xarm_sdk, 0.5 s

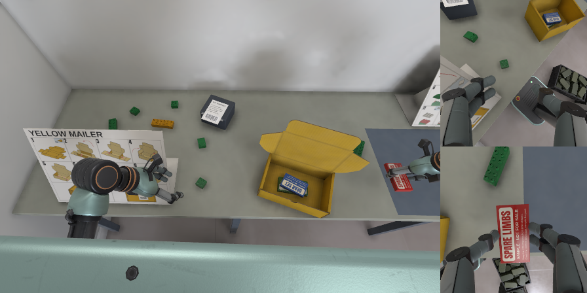R 421 -599 115, 16 0 -99, 2 -100 0, 47, tips 0 -32 145, 12 32 147, -12 32 146. L 334 151 186, 23 -46 -86, -76 -64 14, 61, tips 0 40 146, 12 -38 146, -12 -38 146. Base. Head 2 60. Camera 117 1 802, 50 2 -87, 3 -100 0
right.set_servo_cartesian([420.9, -599.4, 114.5, 179.8, -9.1, 1.4])
right.set_gripper_position(314)
right.move_thumb(0.0, -31.8, 145.3)
right.move_index(11.5, 31.9, 146.6)
right.move_middle(-11.5, 31.9, 146.3)
left.set_servo_cartesian([334.2, 151.5, 186.1, 170.6, -29.9, -45.3])
left.set_gripper_position(408)
left.move_thumb(0.0, 39.6, 145.7)
left.move_index(11.5, -37.8, 146.2)
left.move_middle(-11.5, -38.4, 146.5)
base.move(0.0, 0.0, 0.0)
head.move(1.9, 60.0)

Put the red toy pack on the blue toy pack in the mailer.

right.set_servo_cartesian([394.9, -570.2, 113.6, 180.7, -8.1, 6.8])
right.set_gripper_position(216)
right.move_thumb(0.0, -21.7, 142.6)
right.move_index(11.5, 23.5, 145.4)
right.move_middle(-11.5, 23.3, 145.0)
left.set_servo_cartesian([335.5, 151.2, 185.7, 170.5, -29.9, -45.2])
left.set_gripper_position(413)
left.move_thumb(0.0, 39.8, 145.7)
left.move_index(11.5, -38.1, 146.3)
left.move_middle(-11.5, -38.1, 146.5)
